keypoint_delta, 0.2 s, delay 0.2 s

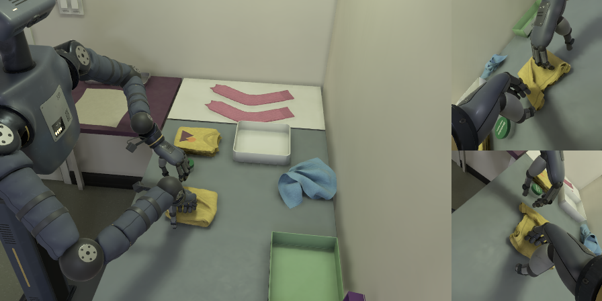R -142 1015 988, -2 100 -7, 22 7 97, 60, tips 15 9 125, 21 84 126, 4 85 125, -13 85 122, -27 87 109. L -168 988 1140, 5 100 -2, -92 5 38, 30, tips 15 -25 124, 21 -69 125, 4 -69 125, -13 -70 122, -27 -72 109. Base. Camera 1042, 1 60 80, 100 -1 0

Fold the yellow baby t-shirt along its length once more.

R500501500499499496501500504t500500500i500500500m500500500r500500500l500500500 L500516498494500498506500503t500500500i500500500m500499500r500500500l500500500 B500500500
